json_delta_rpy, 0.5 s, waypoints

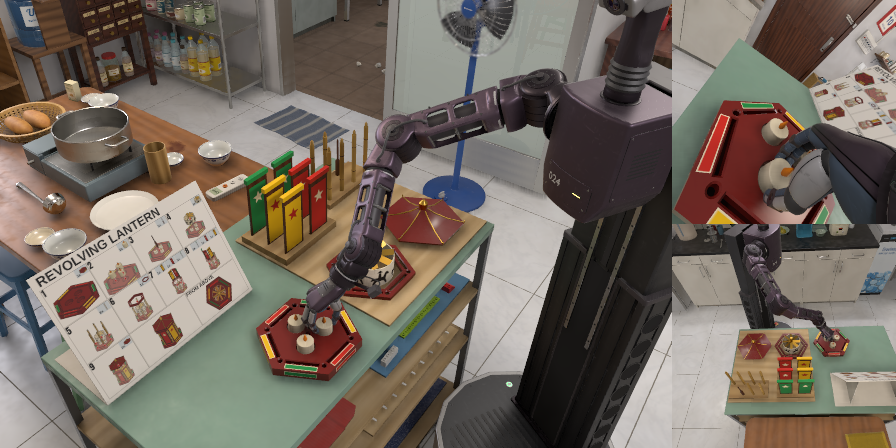R 567 -155 41, 1 -2 -100, 100 0 1, 31, tips 12 15 104, 20 58 105, 5 58 105, -9 36 47, -19 35 43. Base. Camera 894 700 1049, -30 -72 -62, -92 39 0

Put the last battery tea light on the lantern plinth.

{"arm": {"position": {"x": -0.5, "y": -0.6, "z": 2.5}, "grip": 0.56, "thumb": {"thumb_x": 0.0, "thumb_y": -8.4, "thumb_z": 0.1}, "index": {"index_x": 0.1, "index_y": 9.5, "index_z": -0.1}, "middle": {"middle_x": 0.2, "middle_y": 10.0, "middle_z": -0.1}, "ring": {"ring_x": -0.3, "ring_y": -0.7, "ring_z": 0.6}, "little": {"little_x": 0.2, "little_y": 0.0, "little_z": 1.1}}, "base": {"forward": 0.1, "left": -0.1, "turn_left": 0.0}}
